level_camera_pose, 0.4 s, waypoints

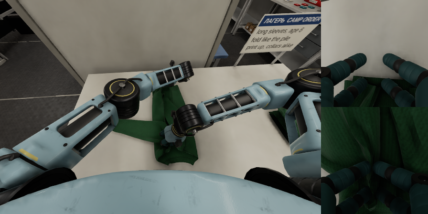R 37 501 136, -21 98 -2, 97 21 10, 0, tips 19 -10 129, 19 6 128, -19 7 128, -19 -9 129. L 11 485 496, -44 76 47, 90 39 20, 19, tips 19 18 131, 19 -17 131, -19 -17 131, -19 17 131. Base. Head 0 57. Camera 528, 0 84 54, 100 0 0
R509625284479598498597521510000t500500500i500500500m500500500r500500500 L503621374456576547590539520019t500500500i500500500m500500500r500500500 B500500500 E500500

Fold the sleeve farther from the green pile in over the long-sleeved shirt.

Rt500519490i500473482m500472482r500529481 L502616377464578551593531518021t500501500i500499500m500498500r500502500
